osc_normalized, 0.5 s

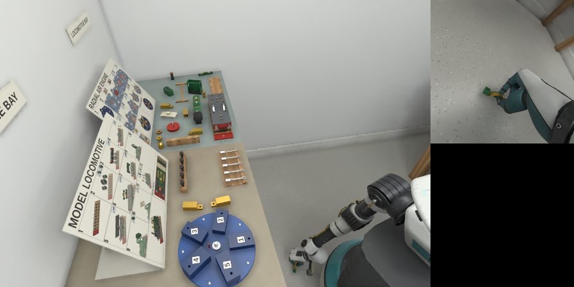R 261 -330 36, -6 7 -100, 61 -78 -9, 0, tips 16 41 122, 16 56 124, 7 44 65, -10 41 58, -21 40 53. Base. Camera 807 68 1553, -23 -70 -67, -92 38 -8

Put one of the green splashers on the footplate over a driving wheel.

[0.020, -0.021, 0.261, 0.000, 0.000, 0.000, 1.00, 0.000, 0.000, 0.000, 0.000, 0.000, 0.000, 0.000, 0.006, -0.002, 0.000, 0.006, -0.007, -0.002, 0.006, -0.005, 0.000, 0.000, 0.000]
